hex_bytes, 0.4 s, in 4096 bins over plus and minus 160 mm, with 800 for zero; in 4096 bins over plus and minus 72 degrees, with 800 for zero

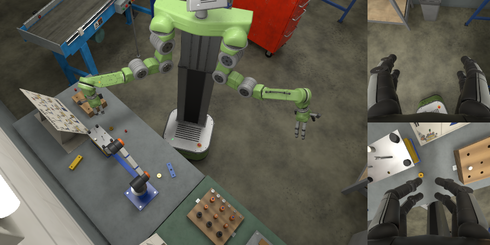R -483 1308 847, 0 100 -1, -45 1 89, 25, tips 19 -20 147, 18 21 147, -18 20 147, -18 -20 147. L 764 1243 713, 42 87 -27, -61 5 -79, 126, tips 18 74 147, 18 -74 147, -18 -74 147, -18 74 147. Base. Camera 1505, 3 86 51, 100 -4 0

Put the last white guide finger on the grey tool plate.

7F9CE8A35800800800CD0800800800800800800800800800800800800800800800800800800000800800800800800800800800800800800800800800800
